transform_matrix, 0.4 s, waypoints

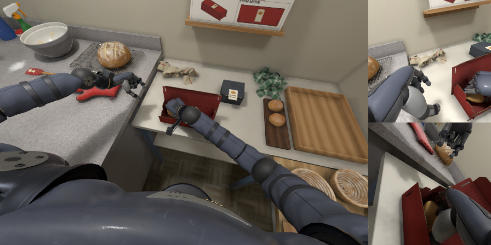R 504 164 33, 31 8 -95, 52 82 24, 55, tips 15 -1 124, 15 93 126, 6 44 75, -10 40 66, -21 39 60. L 511 319 151, 6 -50 -86, -99 4 -9, 29, tips 15 -16 125, 15 -77 125, 6 -44 74, -10 -40 66, -21 -39 60. Base. Camera 116 16 636, 49 12 -86, 23 -97 0
right matrix: -0.797 0.520 0.306 0.504 0.567 0.819 0.084 0.164 -0.207 0.241 -0.948 0.033; gripper: 0.055; thumb: 0.015 -0.001 0.124; index: 0.015 0.093 0.126; middle: 0.006 0.044 0.075; ring: -0.010 0.040 0.066; little: -0.021 0.039 0.060
left matrix: -0.083 -0.995 0.058 0.511 -0.863 0.043 -0.503 0.319 0.498 -0.092 -0.862 0.151; gripper: 0.029; thumb: 0.015 -0.016 0.125; index: 0.015 -0.077 0.125; middle: 0.006 -0.044 0.074; ring: -0.010 -0.040 0.066; little: -0.021 -0.039 0.060
base: 0.000 0.000 0.000

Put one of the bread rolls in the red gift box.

right matrix: -0.788 0.511 0.343 0.502 0.561 0.826 0.060 0.163 -0.252 0.240 -0.937 0.061; gripper: 0.054; thumb: 0.015 0.001 0.124; index: 0.015 0.093 0.125
left gripper: 0.030; ring: -0.010 -0.039 0.066
